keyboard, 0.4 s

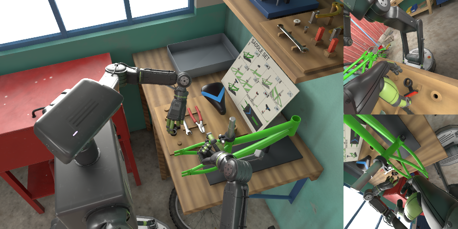R 80 834 613, -42 -10 90, -8 99 7, 8, tips 17 31 106, 18 63 108, 7 43 74, -10 40 66, -22 39 59. L -41 1050 852, 0 100 0, 35 0 94, 76, tips 15 -1 124, 24 -92 125, 6 -92 125, -10 -40 66, -22 -39 60. Base. Camera 1898, -4 75 66, 100 5 0

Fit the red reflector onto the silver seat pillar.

L> d1 f26 w2 e2
